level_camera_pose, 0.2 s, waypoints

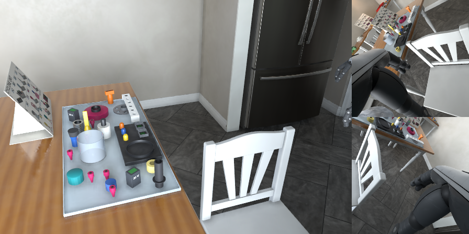R 699 468 1122, 0 100 0, -88 0 47, 96, tips 15 -12 123, 21 106 124, 4 106 125. L 575 470 788, 0 100 0, 88 0 -47, 96, tips 15 12 123, 21 -106 124, 4 -106 125. Base. Camera 804, 0 49 87, 100 0 0
R675617530500600500412500547096t500500500i500500500m500500500 L644618447500600500588500453096t500500500i500500500m500500500 B500500500

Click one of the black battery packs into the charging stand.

R675617531500600500412500547096 B525449524
